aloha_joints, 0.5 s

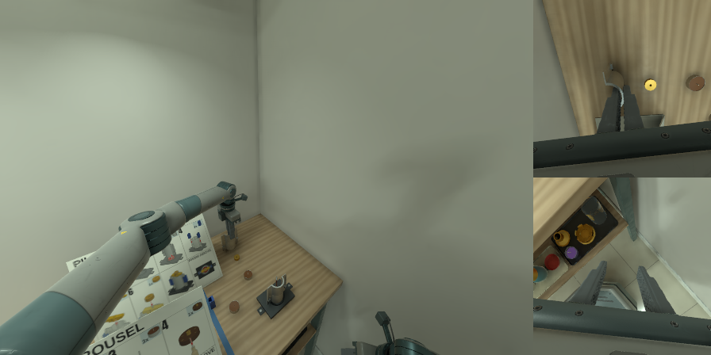R joints 16 59 -59 132 -153 69 76, 407 -259 782, 34 16 -93, -11 -97 -21, 56. L joints 75 18 -82 45 -102 82 -18, 789 219 892, 0 0 -100, -70 -71 0, 6. Torso joints 791. Base. Camera 147 4 1547, 89 5 -45, 6 -100 0
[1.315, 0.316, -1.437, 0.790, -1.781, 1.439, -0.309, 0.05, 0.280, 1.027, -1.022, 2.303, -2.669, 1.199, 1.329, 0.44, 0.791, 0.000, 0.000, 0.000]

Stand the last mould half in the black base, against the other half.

[1.357, 0.358, -1.439, 0.906, -1.763, 1.489, -0.431, 0.00, 0.280, 1.027, -1.021, 2.304, -2.669, 1.198, 1.330, 0.44, 0.791, 0.000, 0.000, 0.000]
